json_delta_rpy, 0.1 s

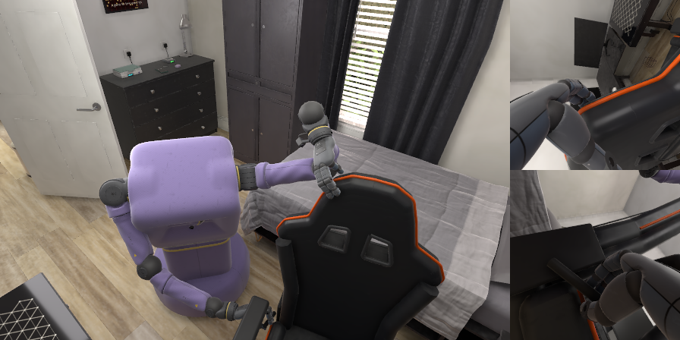R 626 239 513, 63 63 -45, -14 67 73, 20, tips 17 22 105, 26 58 106, 7 58 106. L 580 427 1098, 43 56 -71, -83 56 -7, 83, tips 16 17 102, 26 -97 104, 7 -97 104. Camera 1158 85 1596, -79 16 -59, 20 98 0

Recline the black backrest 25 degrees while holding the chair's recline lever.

{"right": {"position": {"x": 0.5, "y": 0.7, "z": 0.0}, "grip": 0.14, "index": {"index_x": 0.0, "index_y": -1.2, "index_z": 0.0}, "middle": {"middle_x": 0.0, "middle_y": -1.2, "middle_z": 0.0}}, "left": {"position": {"x": 0.6, "y": 0.4, "z": -0.5}, "thumb": {"thumb_x": -0.1, "thumb_y": -7.4, "thumb_z": 1.2}, "index": {"index_x": 0.0, "index_y": -5.2, "index_z": -2.1}, "middle": {"middle_x": 0.0, "middle_y": -5.2, "middle_z": -2.2}}}
